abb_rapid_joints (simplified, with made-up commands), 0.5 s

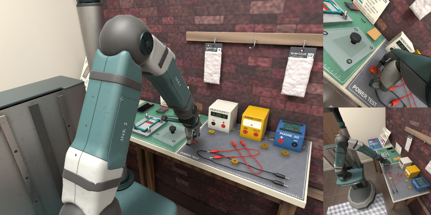R joints -95 22 118 4 0, -3 527 23, 0 -1 -100, -9 100 -1, 11, tips 17 28 107, 18 65 108, 6 44 65. Torso joints 475. Base. Camera 339 -137 533, -54 73 -42, 81 58 -4
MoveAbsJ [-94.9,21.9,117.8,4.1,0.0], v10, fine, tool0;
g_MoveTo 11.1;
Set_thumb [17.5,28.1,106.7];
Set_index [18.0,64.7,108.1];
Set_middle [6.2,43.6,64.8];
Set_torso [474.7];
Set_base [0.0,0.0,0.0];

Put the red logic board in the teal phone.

MoveAbsJ [-91.1,26.1,105.0,12.8,-0.2], v150, fine, tool0;
g_MoveTo 0.0;
Set_thumb [18.1,30.4,105.5];
Set_index [18.5,60.7,106.6];
Set_middle [6.2,43.7,64.6];
Set_base [0.1,0.0,0.0];
